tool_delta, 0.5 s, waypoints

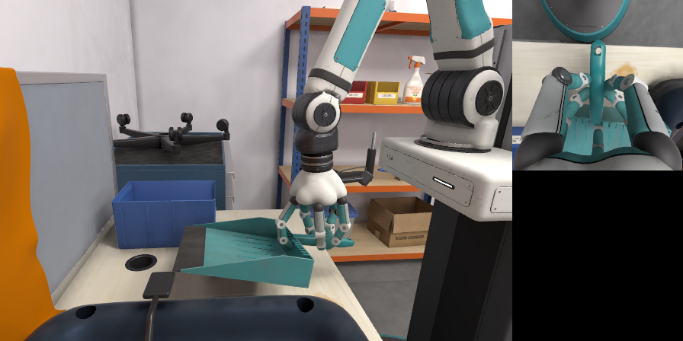R 133 306 562, 10 99 -1, -71 7 -70, 52, tips 0 -28 146, 20 0 144, 12 9 145, -34 50 144, -14 -8 147. Camera 404, 1 28 96, 100 -3 0

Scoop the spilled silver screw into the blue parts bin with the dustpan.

R497478482504501501485t504524485i464486477m461481465r525468491l526538465
